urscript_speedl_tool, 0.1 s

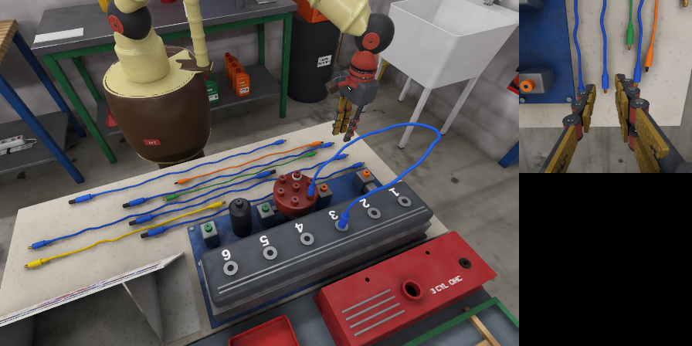R 241 539 619, -2 100 -1, -39 0 92, 27. Base. Camera 659, -2 76 65, 100 2 0

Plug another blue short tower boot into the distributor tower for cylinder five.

speedl(in_tool([-0.005, -0.004, 0.113, 0.00, 0.00, 0.00]), a=5)
rq_move(204)
set_base([0.000, 0.000, 0.00])
